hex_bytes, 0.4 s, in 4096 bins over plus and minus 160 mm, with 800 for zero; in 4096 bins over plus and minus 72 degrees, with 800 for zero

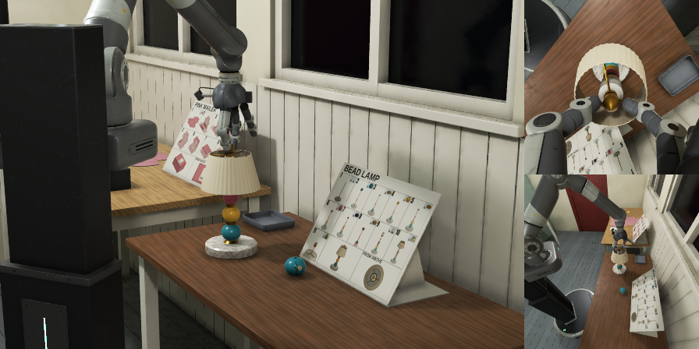R -91 428 2231, 0 100 0, 29 0 96, 31, tips 0 -29 175, 30 124 157, 0 26 178, -30 125 157. Base. Camera 749, 0 23 97, 100 0 0

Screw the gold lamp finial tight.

8018018018037FF2B1CAD800800800800800800800800800800800800800800800
